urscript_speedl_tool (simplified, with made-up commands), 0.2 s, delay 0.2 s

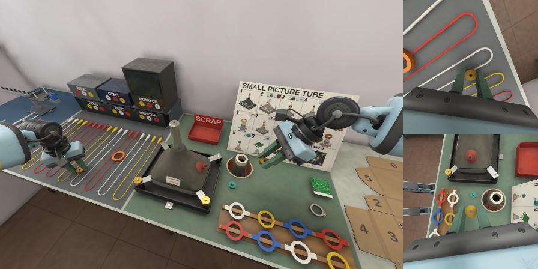R 189 383 283, -53 85 0, -1 0 100, 25. L -492 538 353, 0 100 0, -88 0 -48, 25. Base. Head 0 44. Camera 553, 0 70 72, 100 0 0

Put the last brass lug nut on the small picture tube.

right: speedl(in_tool([0.055, 0.061, 0.071, 0.00, 0.00, 0.00]), a=5)
right: rq_move(212)
left: speedl(in_tool([0.000, -0.011, -0.095, 0.00, 0.00, -0.26]), a=5)
left: rq_move(212)
set_base([0.000, 0.000, 0.00])
set_head([0.00, 0.00])
